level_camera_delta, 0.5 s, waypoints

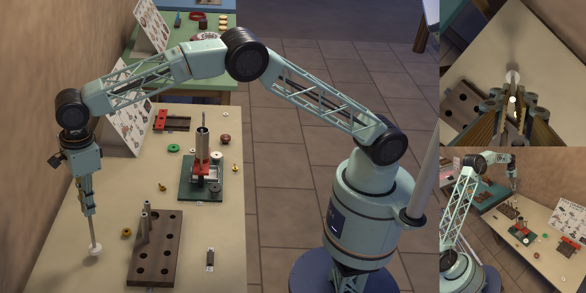R -360 966 1049, 0 100 0, -55 0 83, 11. Base. Camera 1185, 2 57 82, 100 -4 0

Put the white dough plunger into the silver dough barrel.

R600388630500500500489 B500500500
